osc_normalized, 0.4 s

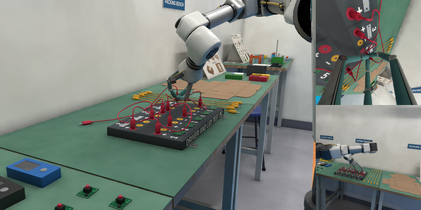R 500 -387 865, 49 -55 -68, 42 -53 74, 2, tips 0 -4 197, 9 2 199, -9 2 199. Base. Camera 96 605 1102, 43 -87 -25, -90 -44 1

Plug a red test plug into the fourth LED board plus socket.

[-0.003, 0.015, -0.019, 0.000, 0.000, 0.000, 1.00, 0.000, 0.000, 0.000, -0.006, -0.006, 0.001, 0.006, -0.006, 0.001, 0.000, 0.000, 0.000]
